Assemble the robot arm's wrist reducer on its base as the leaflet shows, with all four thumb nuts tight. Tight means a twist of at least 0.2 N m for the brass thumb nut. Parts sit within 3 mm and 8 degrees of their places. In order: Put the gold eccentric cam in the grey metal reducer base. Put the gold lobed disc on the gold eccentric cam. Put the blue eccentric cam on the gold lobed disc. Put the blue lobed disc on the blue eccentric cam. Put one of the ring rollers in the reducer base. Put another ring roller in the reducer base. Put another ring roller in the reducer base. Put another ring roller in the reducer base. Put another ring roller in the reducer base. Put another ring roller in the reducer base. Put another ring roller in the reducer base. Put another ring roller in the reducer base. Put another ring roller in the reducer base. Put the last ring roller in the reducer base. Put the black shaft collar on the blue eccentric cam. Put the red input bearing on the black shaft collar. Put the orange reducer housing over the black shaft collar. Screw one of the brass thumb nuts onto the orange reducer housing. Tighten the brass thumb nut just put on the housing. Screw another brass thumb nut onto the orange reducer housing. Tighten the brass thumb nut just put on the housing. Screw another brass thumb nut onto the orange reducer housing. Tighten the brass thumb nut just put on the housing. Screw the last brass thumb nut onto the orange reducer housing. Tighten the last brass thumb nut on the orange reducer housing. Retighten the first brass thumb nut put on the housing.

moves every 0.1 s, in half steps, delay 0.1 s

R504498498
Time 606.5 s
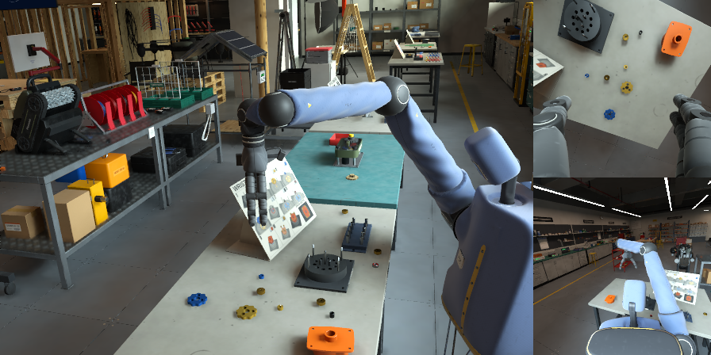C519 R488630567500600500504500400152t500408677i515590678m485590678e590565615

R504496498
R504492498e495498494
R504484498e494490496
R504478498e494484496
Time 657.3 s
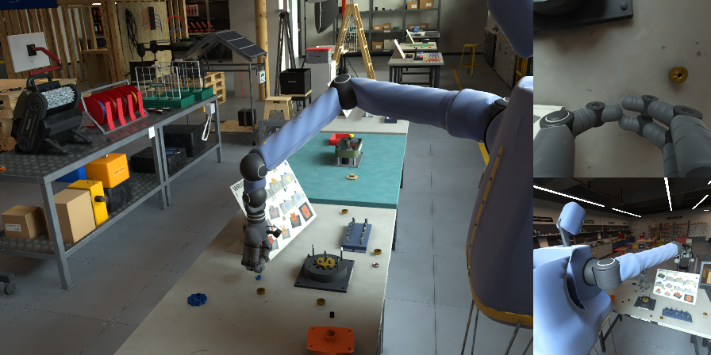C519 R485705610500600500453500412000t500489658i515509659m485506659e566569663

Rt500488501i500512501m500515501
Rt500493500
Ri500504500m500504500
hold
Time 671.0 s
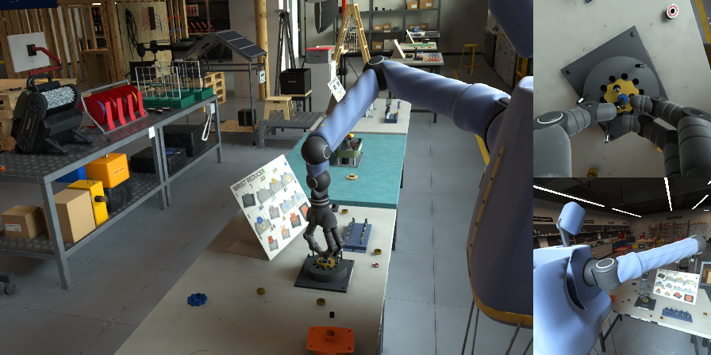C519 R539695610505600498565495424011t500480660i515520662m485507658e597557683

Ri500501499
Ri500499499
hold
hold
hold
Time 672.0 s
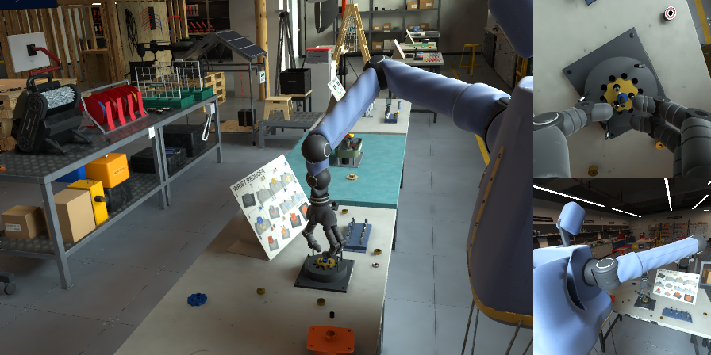C519 R539692610505600498565495424024t500476659i515523660m485522660e598556683

R501492497
hold
hold
R485486492t500497500i500504500m500505500e490490494
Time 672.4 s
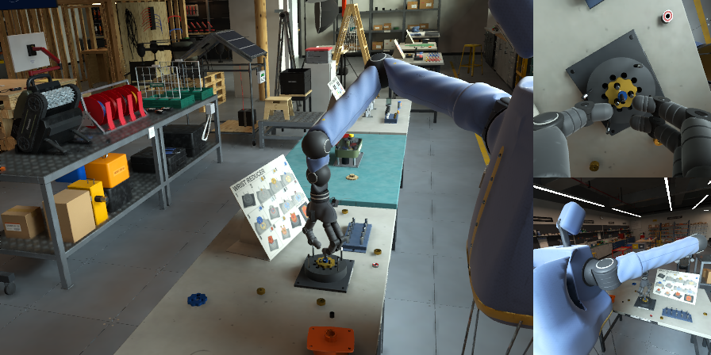C519 R539690610505600498565495424024t500476659i515523660m485522660e599555683

R466474486t500488501i500512500m500513501e477480485
R436470476t500486504i500514505m500515505
R414474467
R393480462501502502500
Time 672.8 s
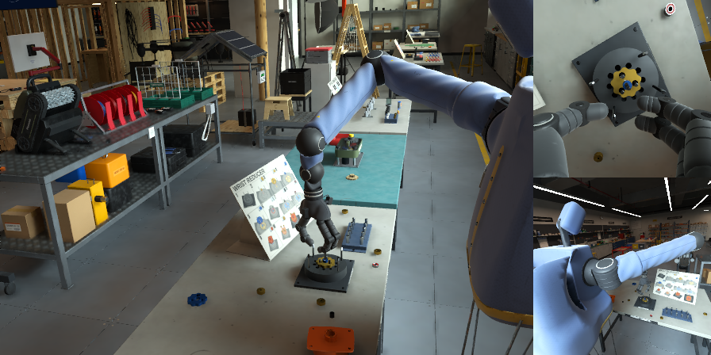C519 R531686608505600498565495424043t500466660i515532661m485532661e593552679

R384486460502502504500e417492443
R384492460e418496440
R383492459502500504500e418502436
R384496458e423506436
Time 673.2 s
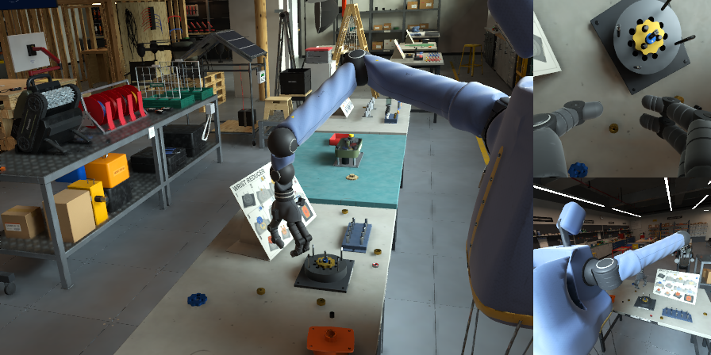C519 R510684601505600499565496424053t500461663i515537665m485537665e575550667

R384500460502502504500e423512431
R384504460t500500501e426518430
R384508460501502506500e429520426
R381512459
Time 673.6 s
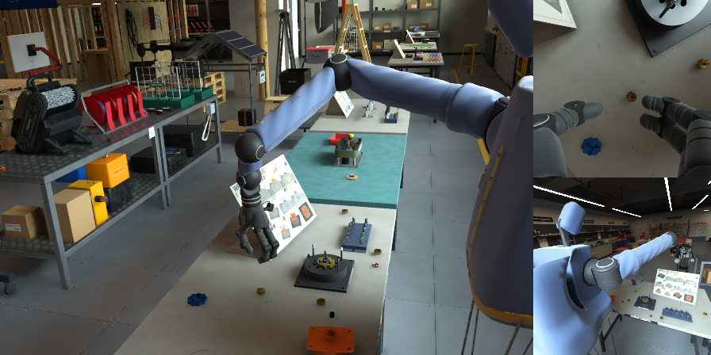C519 R482684592504600499564496423053t500461663i515537665m485537665e558552652

R384514460
R385522459502500504500
R389528462503500505500
R400538466e441544406
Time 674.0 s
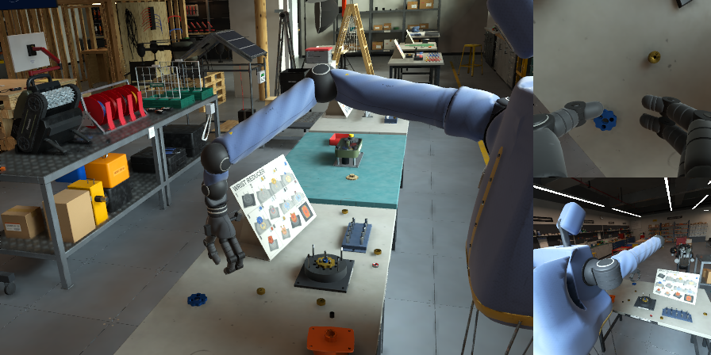C519 R456688584503600499564497423053t500461664i515537665m485537665e542557633

R418544470503502505500
R448544481
R473540491
R491524500
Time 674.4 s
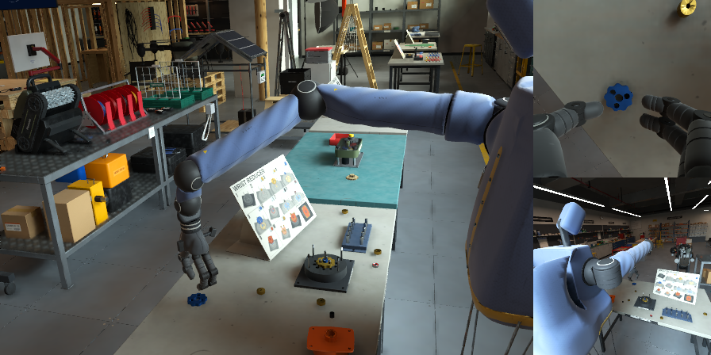C519 R438698578502600500563499422053t500461664i515537665m485537665e531566615

hold
R502498499
R503498496
R503500496500504500500
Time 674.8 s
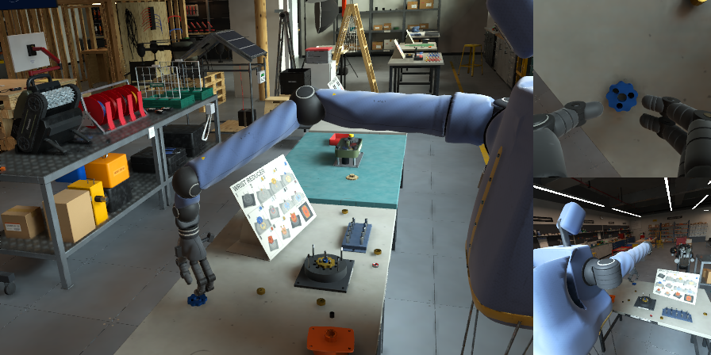C519 R436701578500600500563500422053t500461664i515537665m485537665e530569614

R502504499498524501500
R503510501499546503500
R503526501501552502500
R502536499500544500500
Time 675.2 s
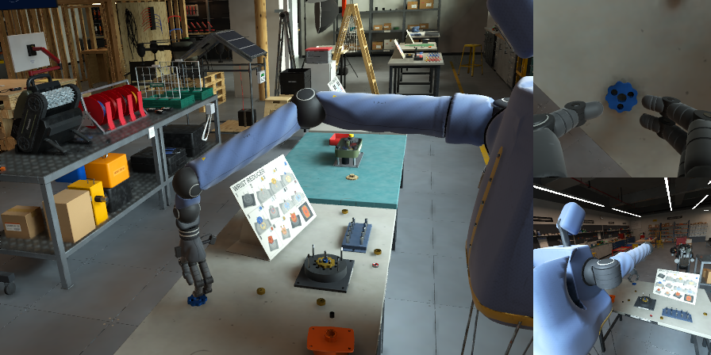C519 R436702578500600500553500415053t500461664i515537665m485537665e531572616

R504534498500526500500
R502520499
R502514499
R502514499
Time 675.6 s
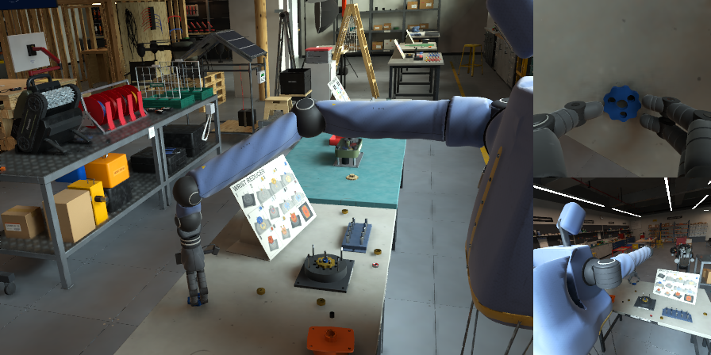C519 R437709578500600500529500404053t500461664i515537665m485537665e531579616

R501512497
R501508497
hold
R504502498t500499500
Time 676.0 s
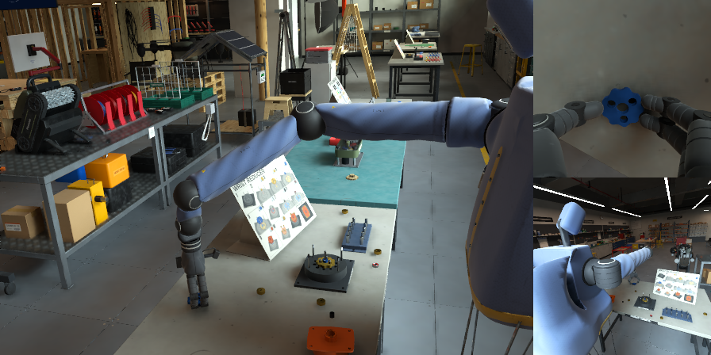C519 R436712579500600500529500404053t500462663i515537665m485537665e531581615

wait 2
R503498496i500501500
R503496496t500499501
R504496498
R504498498
R504500498
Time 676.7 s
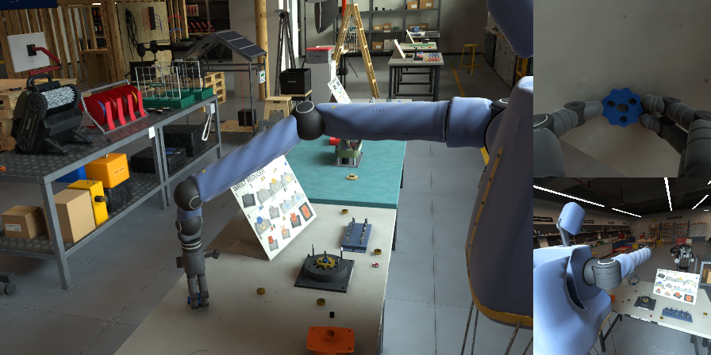C519 R437712579500600500529500404054t500461663i515538665m485537665e531581615

R504504498t500501500i500499500
R504508498t500501499i500499499m500499499
R503512496t500501499
Rt500504496i500495496m500495496
Ri500495497
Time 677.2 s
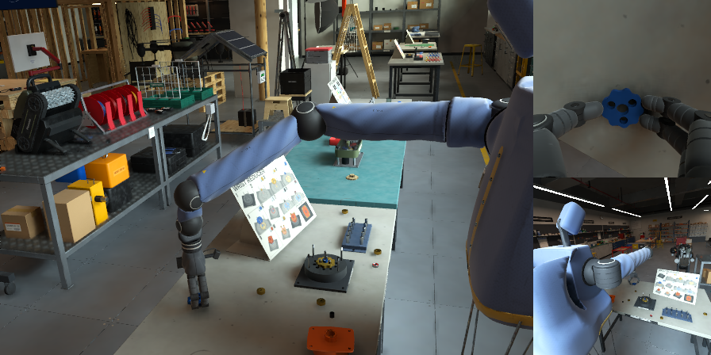C519 R437713579499600500529500404053t500461662i515537663m485537664e531581615

Rt500503498i500495497m500496497
R502504499t500505502i500496500m500497500
Rt500513499i500492499m500492499
Rt500519496i500487497m500487497
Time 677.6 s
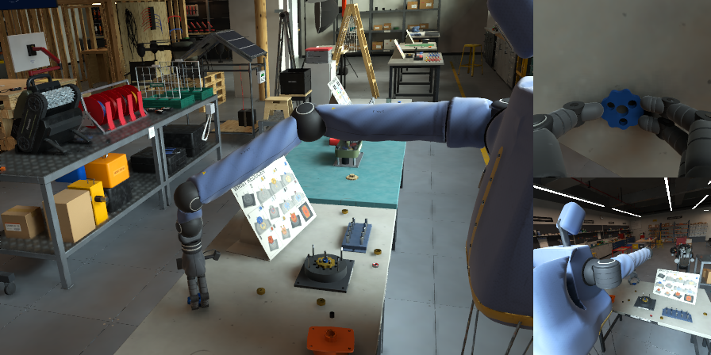C519 R437714579500600500529500404049t500462660i515534661m485534661e531582615

Ri500486496
Rt500518493i500485494m500486494
hold
R504502496t500518492i500486494
R504500496
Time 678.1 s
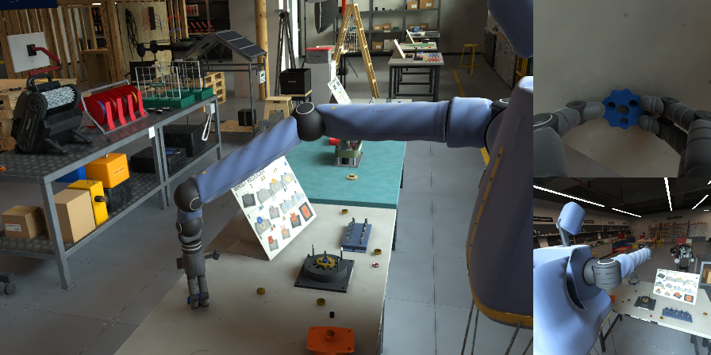C519 R437713579499600501529501404047t500464661i515534661m485533661e531582615

R503496496e495498491
R503494496e495498491
R503490496
R503488496
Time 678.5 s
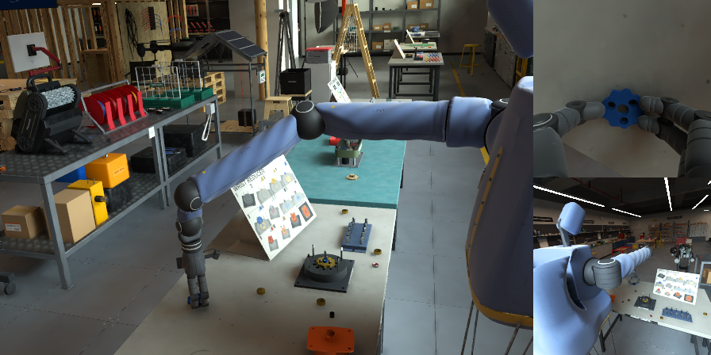C519 R437713579500600500529500404046t500464661i515533660m485533660e531580615

R501486497
R501484497
R502480499i500488496
R502474499
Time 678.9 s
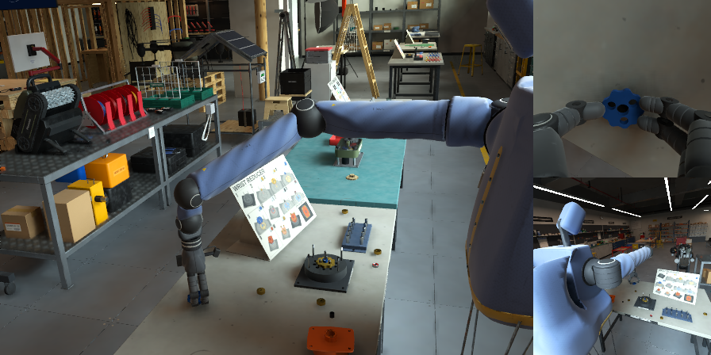C519 R437711579500600500529500404046t500464661i515533660m485533660e531579615

R502468499
R501474497
R503486496
hold
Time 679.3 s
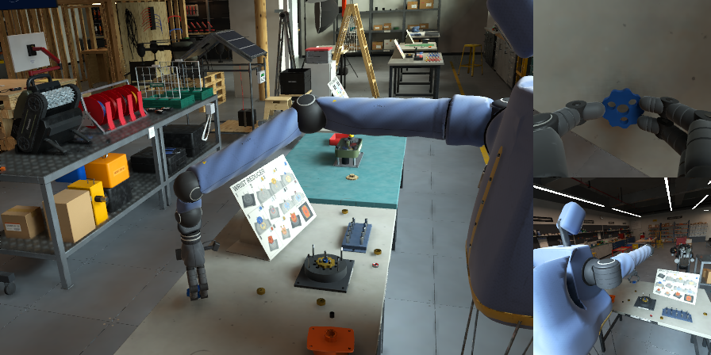C519 R437706579499600500529500404046t500464661i515533660m485533660e531576617

hold
hold
R509476500
R521454505500502500500
R545440513500504500500
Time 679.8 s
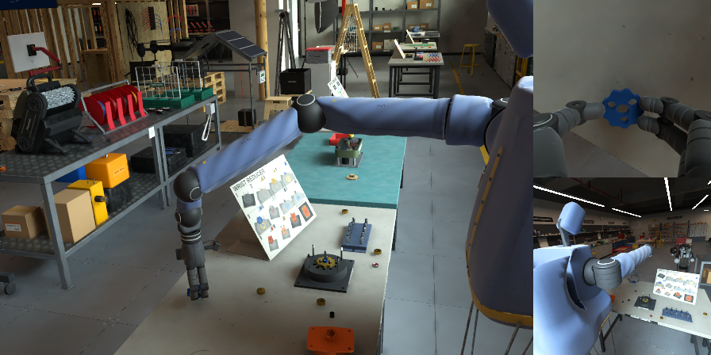C519 R438704579500600500529500404046t500464661i515533660m485533660e532575617

R571440520499506498500t500519491i500489497m500488496
R593444529499506498500e552460586
R608452533499506498500e563464594
R616460533499508498500e567476592
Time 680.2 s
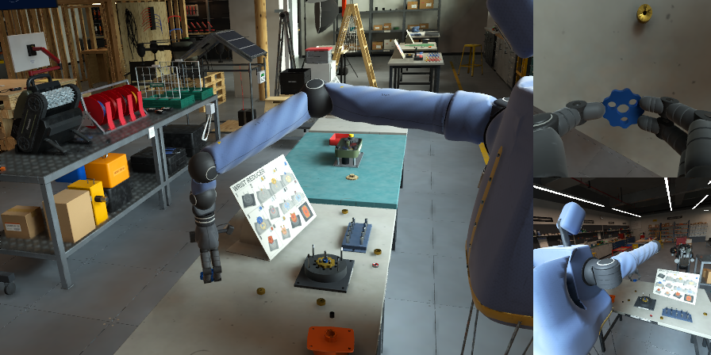C519 R451692583499600500526500403046t500465661i515533660m485534661e541566633

R616466535498508496500e573480591
R616472535498508496500e576486587
R618478534498508496500e577490582
R621482535498508496500e580494578
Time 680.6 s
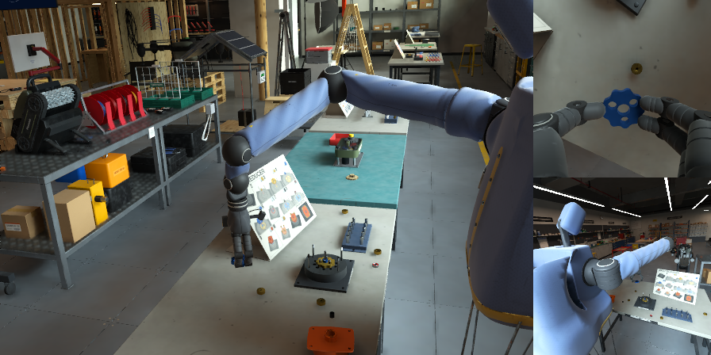C519 R475685591499600499520500402046t500465661i515533661m485534661e557560653

R619486536497506495500e583496575
R621490535497508495500e586502573
R622492537498508496500e587504566
R622496537498508496500e590508562
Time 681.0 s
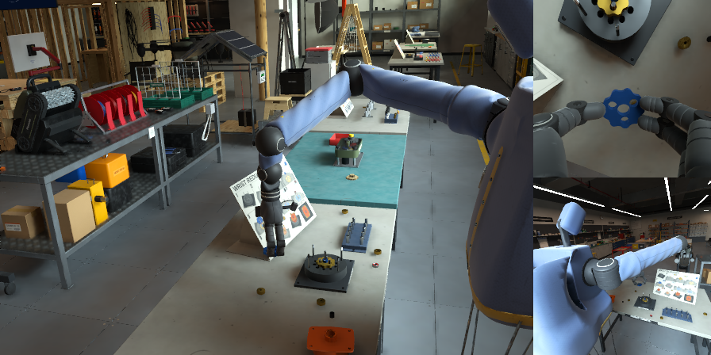C519 R501682599499600498515498401046t500465661i515534661m485534661e576558669

R622502537498508496500e597514563
R618510534498508496500e596516557
R616518533498508496500e596522552
R590536526e574530539
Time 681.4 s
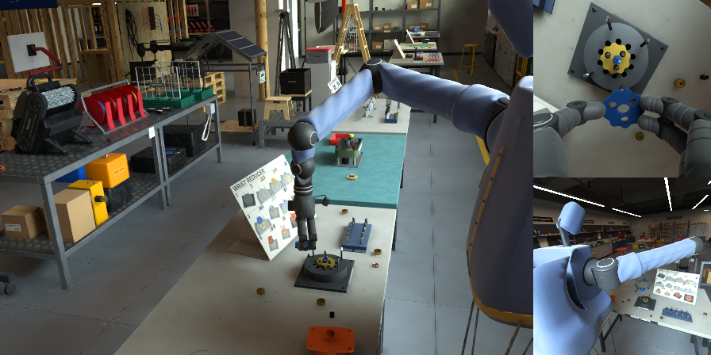C519 R526683607500600497509497400046t500465661i515534661m485534661e596560682

R563556518501504497500e544536525
R530560507
R509546500
R502526499
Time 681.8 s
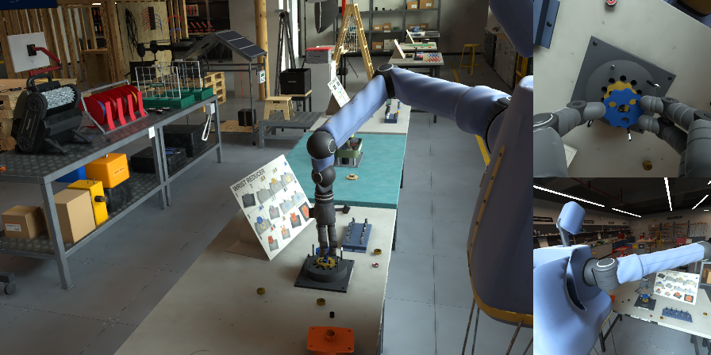C519 R540693611501600496506496400046t500465661i515534661m485534661e606566688

hold
hold
hold
hold
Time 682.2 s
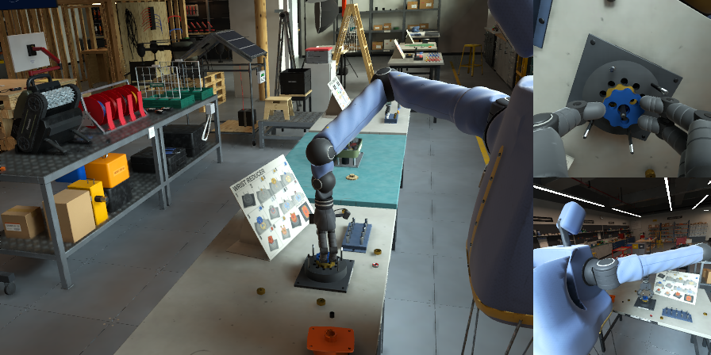C519 R541697611501600497506497400046t500465661i515534661m485534661e606568688

hold
hold
R500496496t500518490
hold
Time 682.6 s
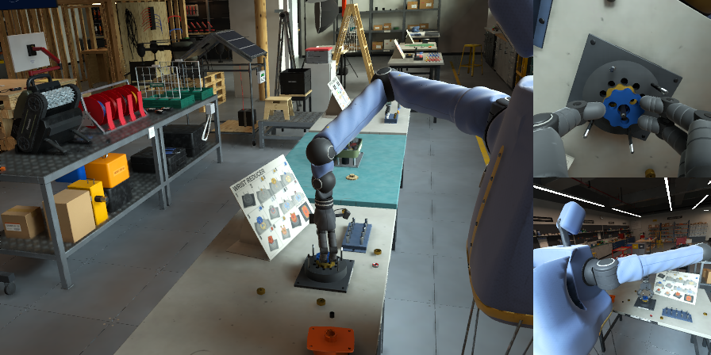C519 R540697611501600497506497400046t500465661i515534661m485534661e606568688

hold
hold
R503496501487500502500
R503496505477500503500
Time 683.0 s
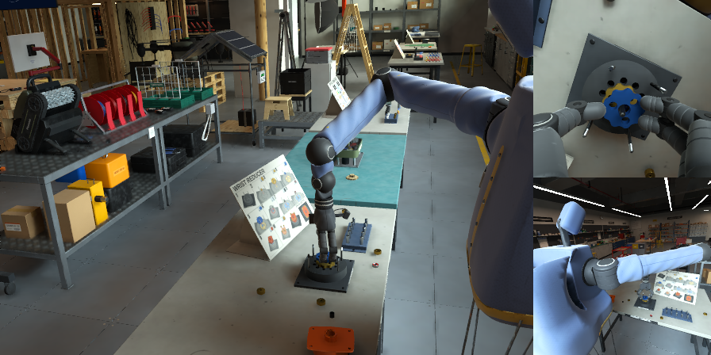C519 R540697611501600497506497400046t500466660i515534661m485535661e605568688

R505498506475500504500
R504500503480498505500
R501502497487500505500
R499502498490500503500
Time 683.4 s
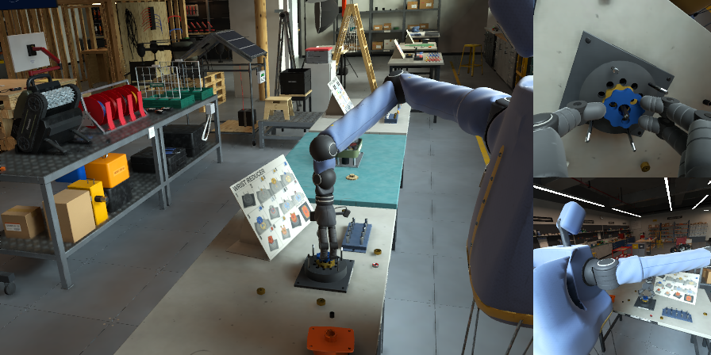C519 R541697612499598481507481402046t500466660i515534661m485535661e618572692

R499502498
R502502499
hold
R501500497
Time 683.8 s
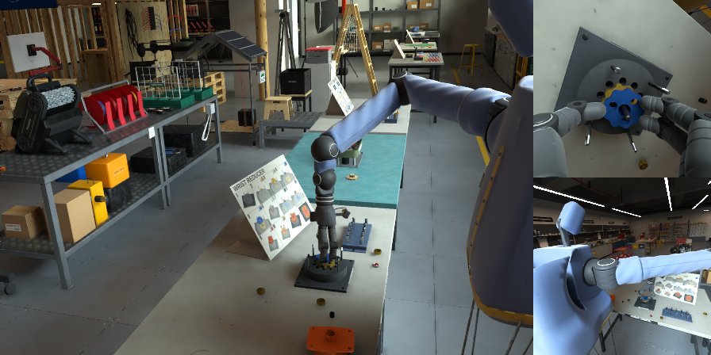C519 R540698612498597477507477403046t500466660i515534661m485535661e622574693

R501500497
R500500496
hold
R502498495
